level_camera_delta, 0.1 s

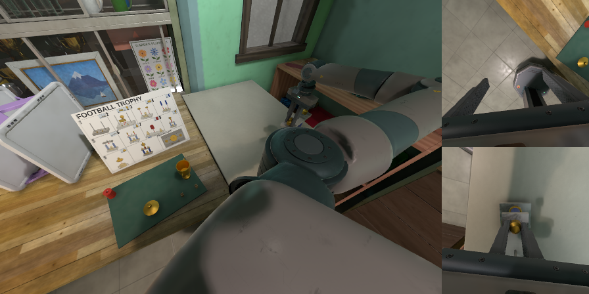R 370 510 610, 0 100 0, -51 0 86, 26. L -503 311 -172, 0 100 0, 23 0 97, 128. Base. Head -55 50. Camera 707, 0 76 65, 100 0 0

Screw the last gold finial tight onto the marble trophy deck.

R500500500500574500474 L500500500500500500500 B500500500
